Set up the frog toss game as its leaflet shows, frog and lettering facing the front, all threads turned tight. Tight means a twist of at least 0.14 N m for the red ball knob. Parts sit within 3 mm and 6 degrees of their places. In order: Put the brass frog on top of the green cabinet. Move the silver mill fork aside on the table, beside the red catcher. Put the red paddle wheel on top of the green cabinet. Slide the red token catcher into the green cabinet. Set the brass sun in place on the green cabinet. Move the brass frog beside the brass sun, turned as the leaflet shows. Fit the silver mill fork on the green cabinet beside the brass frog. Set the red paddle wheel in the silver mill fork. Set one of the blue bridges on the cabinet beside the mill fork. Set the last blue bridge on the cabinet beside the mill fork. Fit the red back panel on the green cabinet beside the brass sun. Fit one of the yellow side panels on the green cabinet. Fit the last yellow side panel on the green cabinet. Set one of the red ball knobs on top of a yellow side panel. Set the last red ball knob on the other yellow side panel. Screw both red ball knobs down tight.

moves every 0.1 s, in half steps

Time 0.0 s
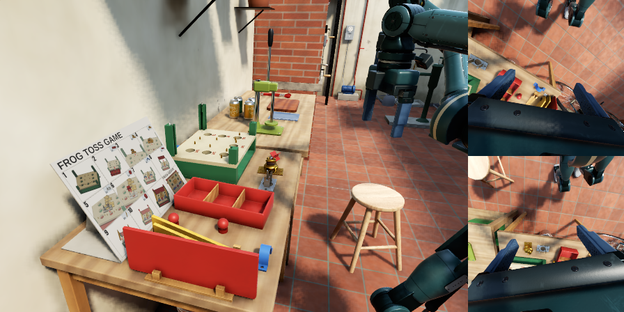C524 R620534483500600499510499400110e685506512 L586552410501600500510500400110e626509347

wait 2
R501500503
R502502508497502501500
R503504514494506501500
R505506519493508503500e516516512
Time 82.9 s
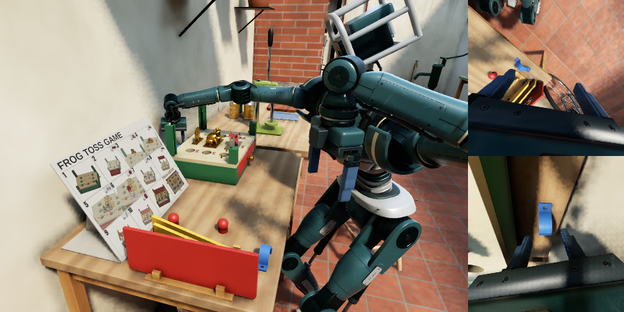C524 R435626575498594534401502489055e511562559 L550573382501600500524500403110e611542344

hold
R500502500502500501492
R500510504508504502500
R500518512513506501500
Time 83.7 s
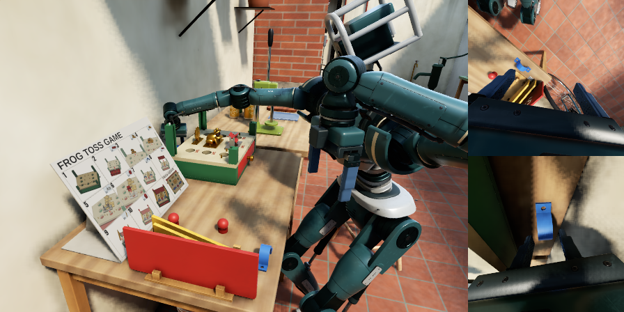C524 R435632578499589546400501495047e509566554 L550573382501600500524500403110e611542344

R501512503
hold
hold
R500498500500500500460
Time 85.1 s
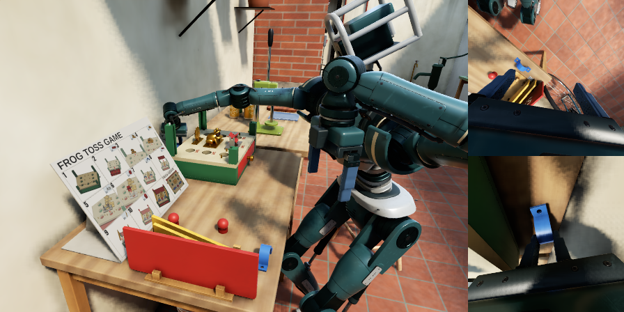C524 R436629578500588548400500500026e510565555 L550573382501600500524500403110e611542344

R541406502500546500500
R554396500500562500500
R561400500500570500500
R565426498501574498500
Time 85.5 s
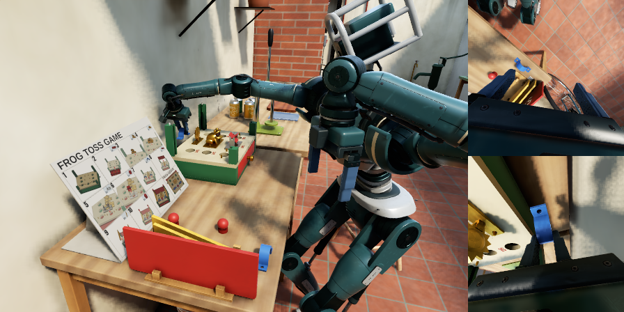C524 R446609578518588545408499539026e511555559 L550573382501600500524500403110e611542344

R565452498499576497500
R564466495501578498500
R562468494500576500500
R564472492500576500500e519476538
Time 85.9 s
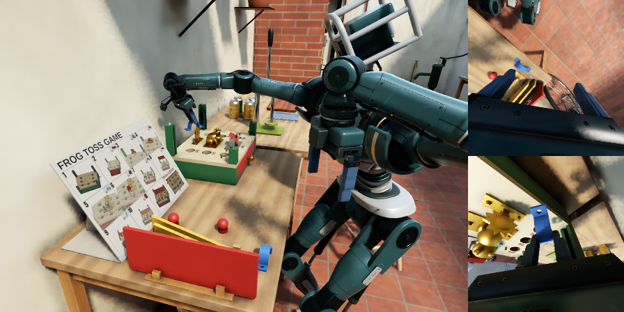C524 R457601577536588532436499577026e513552563 L550573382501600500524500403110e611542344

R561480493498576499500e527466540
R562488491498576499500e535466550
R559496492498576499500e545482561
R557498491498576499500
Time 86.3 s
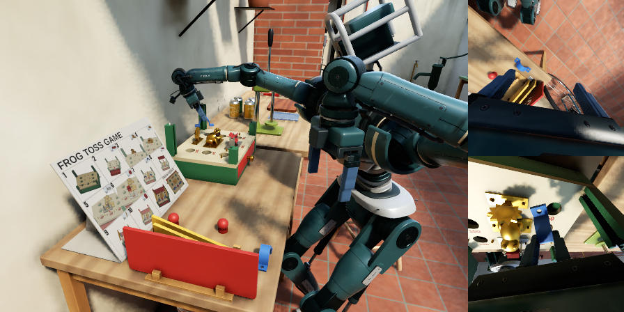C524 R471597575547588505492498600026e521546573 L550573382501600500524500403110e611542344

R555498491500576500500
R555498491500576500500
R553500490500576500500
R550500491497576501500
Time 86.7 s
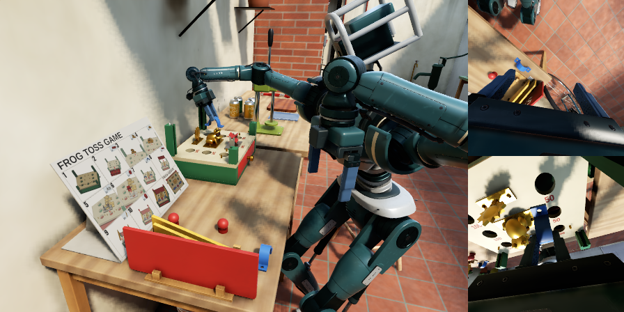C524 R483597573543588480545498589026e534548588 L550573382501600500524500403110e611542344

R550500491499576502500
R551504494500578500500
R548508494500576500500
R545512495497576501500
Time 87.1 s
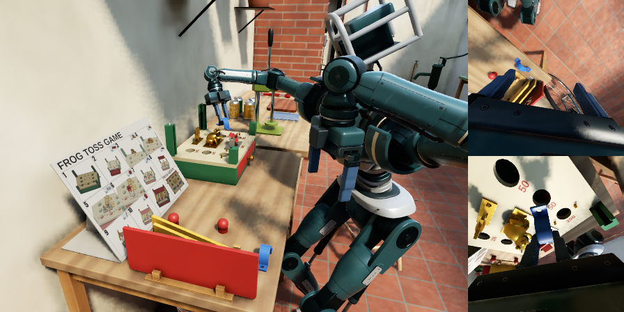C524 R493598572525589461585499552026e553557601 L550573382501600500524500403110e611542344

R544514497499574502500
R545516499500574500500e593582520
R543516498500570500500e586582509
R536514499498562499500e577570501
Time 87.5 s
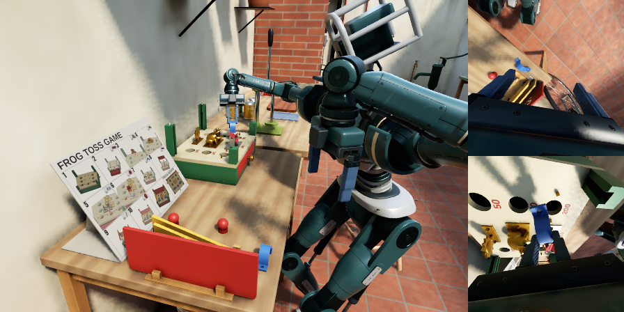C524 R502601571501589454600500502026e573574606 L550573382501600500524500403110e611542344

R529510502498550499500e561552496
R521508501500536500500
R514506499500524500500
R507502500
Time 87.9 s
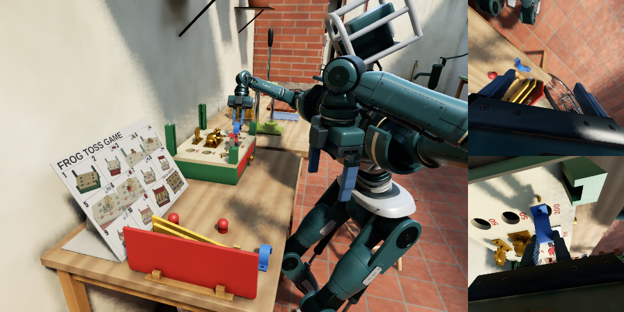C524 R507603571488589455596500474026e583582605 L550573382501600500524500403110e611542344

hold
R500500500500500500500
hold
R500502500
R499512502498500499500
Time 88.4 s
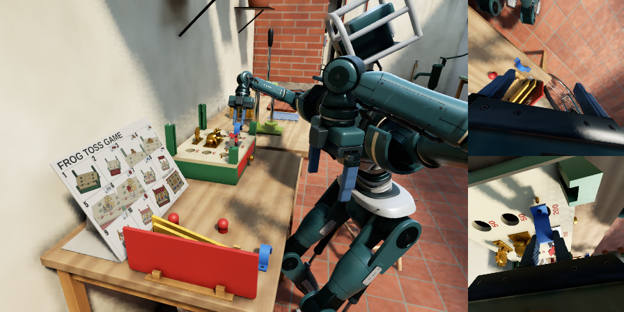C524 R507604571487589455596500472026e583582605 L550573382501600500524500403110e611542344

R496522502497502498500
R498524503
R499522502
R500520500
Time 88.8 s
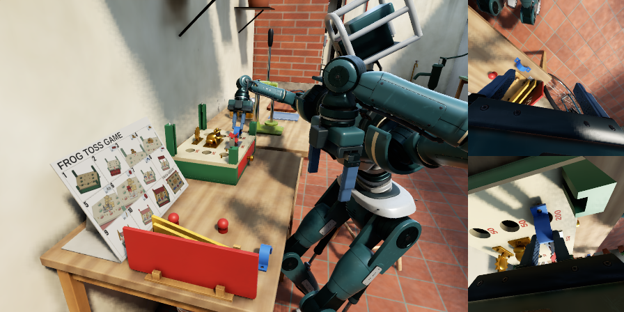C524 R507609571488588454596499471026e585583605 L550573382501600500524500403110e611542344

R500518500
R500516500
R500514500e502510497
R500510500e501508498
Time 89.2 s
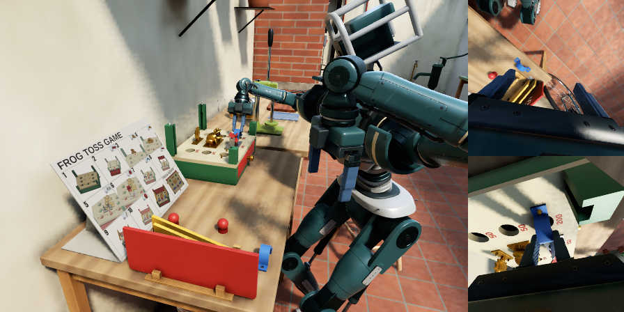C524 R507611571487588454596499471026e585583604 L550573382501600500524500403110e611542344

hold
hold
hold
R500504500500500500510
R502502501500500500516
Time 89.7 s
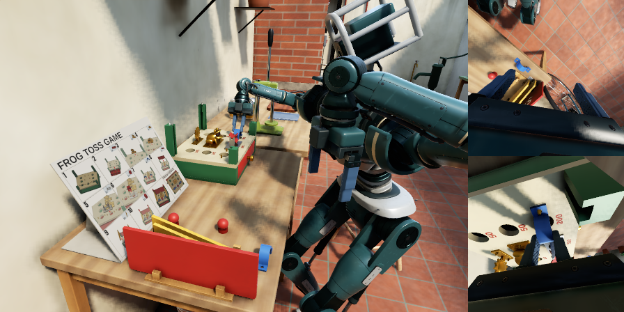C524 R507611571488588454596499472029e585584604 L550573382501600500524500403110e611542344

hold
R501496498
hold
R500496500
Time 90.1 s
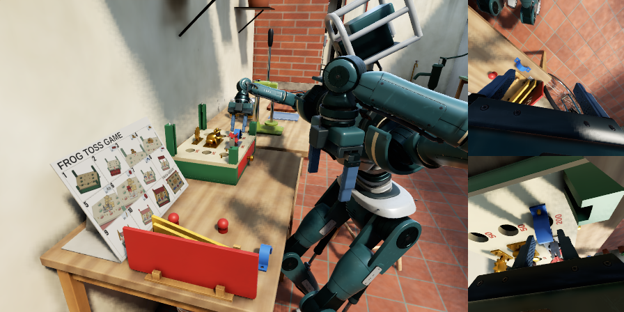C524 R507611571487588454596499472042e586584604 L550573382501600500524500403110e611542344

R500480500
R499460497500496500500
R496450479500476500500
R493454463500452500500
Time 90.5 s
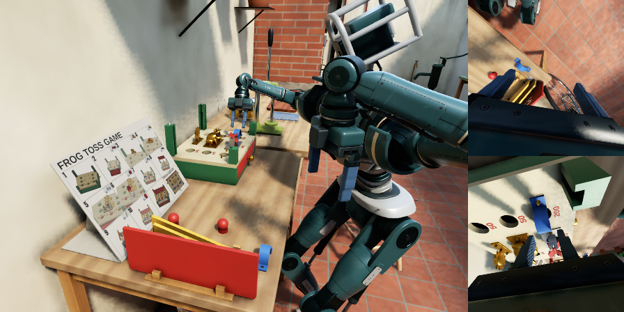C524 R507605571489588454597499474042e582581605 L550573382501600500524500403110e611542344

R490468447500434500500e427450504
R491482443501428498500
R492488441500424500500
R492490444500424500500
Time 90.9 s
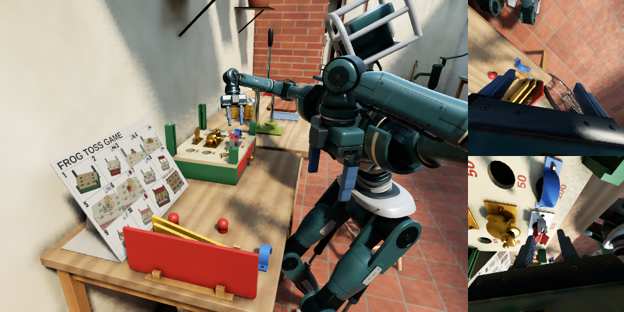C524 R505599558514588454596499528042e566568605 L550573382501600500524499403110e611542344

R494494445498424499500
R496496446498424499500
R496498449500424500500
R495498450500424500500e423438453
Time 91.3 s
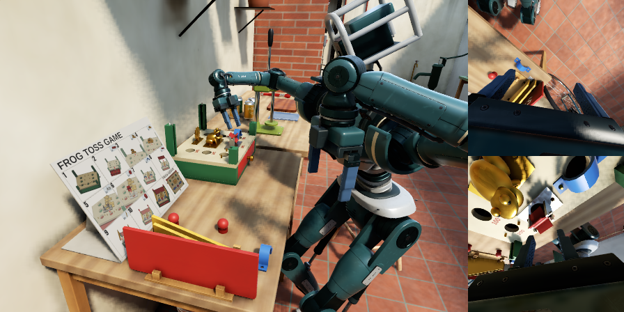C524 R503598548535587466572499570042e549554599 L550573382501600500524499403110e611542344

R495498450500424500500
R497498451499424502500
R499500452497424501500
R498498454498424499500
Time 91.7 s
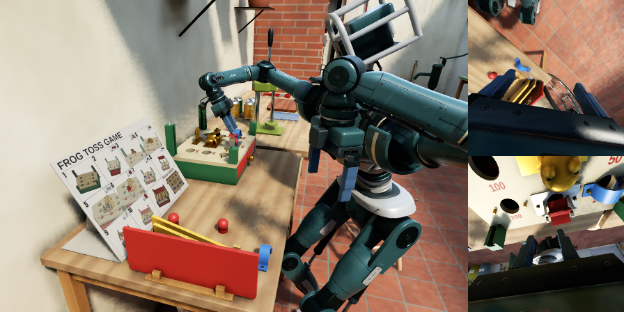C524 R502598536548587492517500598042e535544588 L550573382501600500524499403110e611542344

R496498453500424500500
R496498453499424502500e452474437
R498500454499424502500e460476440
R499498455500424500500e463478437
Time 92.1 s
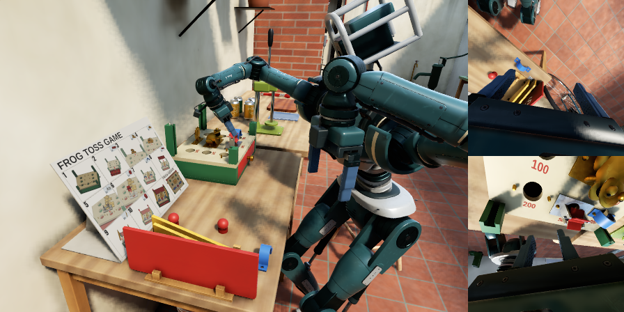C524 R502597528546587515469500595042e524539575 L550573382501600500524499403110e611542344

R499500455500426500500e467484440
R499500455498426499500e472486443
R501500453498424499500e478474440
R502500452500424500500e486466439
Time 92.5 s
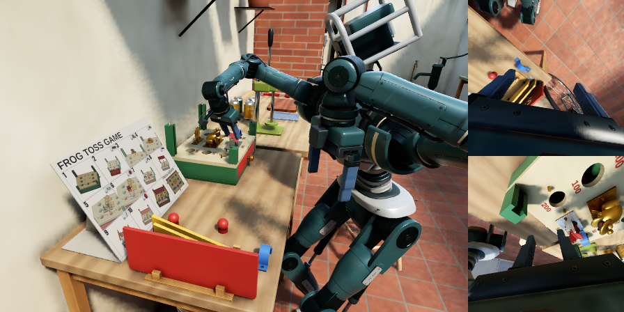C524 R501597517530587539420501560042e518535562 L550573382501600500524499403110e611542344

R502498452499424502500e489472446
R503500453498424499500e489484453
R504500451498424499500e491488457
R505502449500424500500e492490460
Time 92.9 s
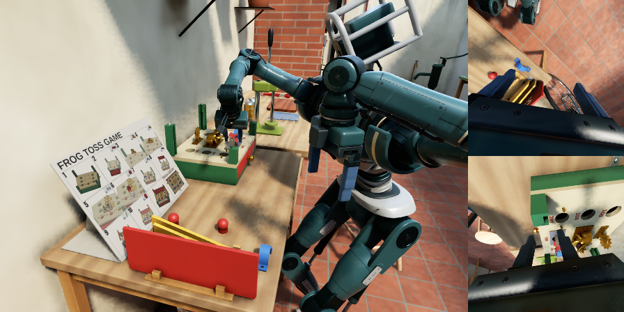C524 R502597506505588548400501508042e515531551 L550573382501600500524499403110e611542344

R506504448499424502500e494492464
R509508447498426499500e495494466
R512512446498424499500
R515514446498424499500
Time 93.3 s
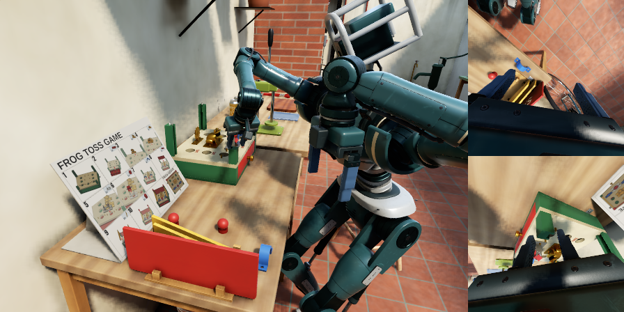C524 R503598496482588544408501461042e514529544 L550573382501600500524500403110e611542344

R517516445500424500500
R517514445500424500500
R520514444498424499500e499498483
R523514444498426499500
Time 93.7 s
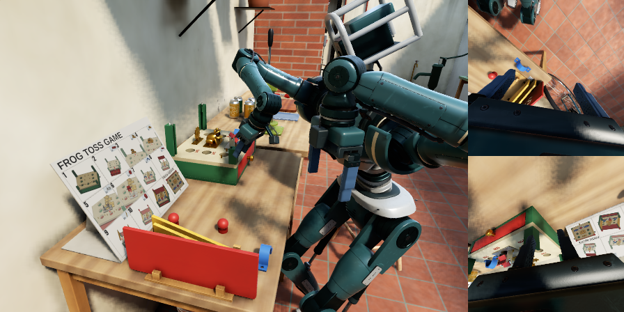C524 R507601483460588525449501414042e513530539 L550573382501600500524500403110e611542344

R527514444498426499500e494514491
R530514443498424499500e490522496
R532514444498424499500
R535514444498424499500
